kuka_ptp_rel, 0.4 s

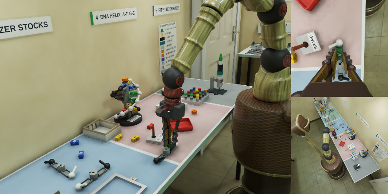R joints -40 15 39 88 -6 36 159, 471 350 44, 6 -2 -100, -91 41 -6, 17. Torso joints 164. Base. Camera 322 1284 603, 24 -91 -35, -97 -23 -5

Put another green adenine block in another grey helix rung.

PTP_REL {A1 -0.02, A2 0.99, A3 0.24, A4 -0.60, A5 -0.07, A6 -0.51, A7 0.11}
GRIP(11.9)
